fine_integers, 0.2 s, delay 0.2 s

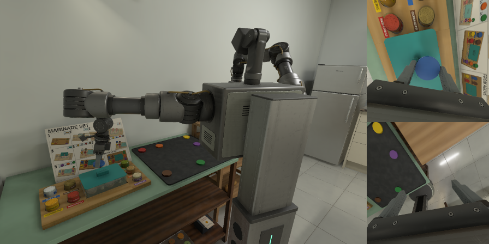R 560 -279 1179, 0 0 -100, 0 -100 0, 110. L 365 629 910, 1 21 -98, 100 -7 0, 56. Base. Camera -565 490 1402, 90 -31 -30, -31 -95 3
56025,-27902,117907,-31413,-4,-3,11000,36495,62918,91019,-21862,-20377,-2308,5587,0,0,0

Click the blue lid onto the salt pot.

56054,-27941,117853,-31411,-6,4,11000,34097,73561,92281,-21817,-20349,-2386,4362,0,2,2
